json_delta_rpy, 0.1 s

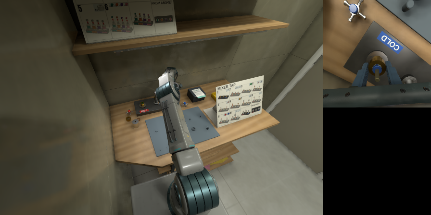R 746 -167 79, 0 0 -100, -66 75 0, 37. Base. Head -17 46. Camera 0 127 772, 67 -20 -72, -29 -96 0

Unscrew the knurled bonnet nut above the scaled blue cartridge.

{"arm": {"position": {"x": -0.4, "y": 0.1, "z": 0.0}, "rotation": {"roll": 0.2, "pitch": -0.1, "yaw": 8.4}, "grip": 0.00}}
